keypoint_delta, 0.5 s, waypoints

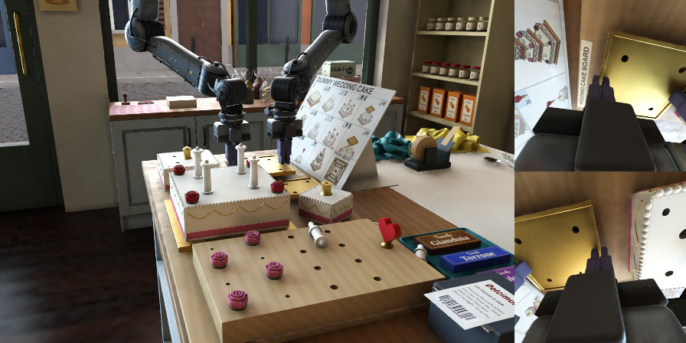R -71 378 1189, 0 100 0, -95 0 -31, 6. L 81 379 1238, 0 100 0, -95 0 -31, 6. Base. Camera 1182, 0 32 95, 100 0 0

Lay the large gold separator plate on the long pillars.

R497383486494501498505501501 L497383486505501502494501498 B500500500
